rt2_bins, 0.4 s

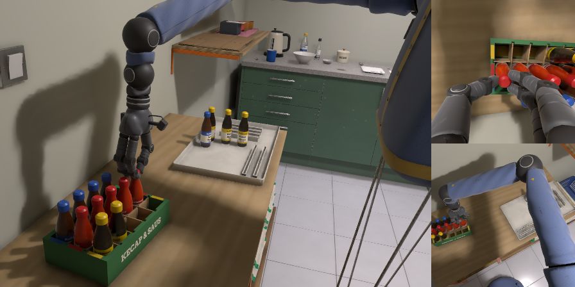R 764 34 166, 0 8 -100, 8 99 8, 17, tips 0 -20 176, 15 20 178, -15 20 177. Base. Camera 288 879 663, 26 -88 -39, -95 -31 7

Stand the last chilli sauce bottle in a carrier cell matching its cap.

0 128 128 129 128 128 128 216 128 126 128 128 130 128 128 130 128 128 128 128
